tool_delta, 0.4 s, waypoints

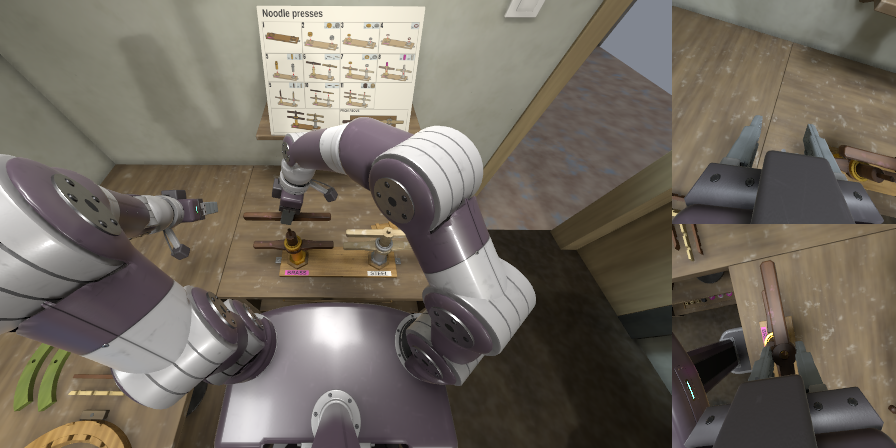R -131 508 363, -30 95 0, 1 0 100, 33. L -356 483 363, -6 76 65, 100 0 9, 60. Base. Head 0 57. Camera 759, 0 84 55, 100 0 0

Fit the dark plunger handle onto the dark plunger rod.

R499491502500500500490 L500500500 B500500500 E499500
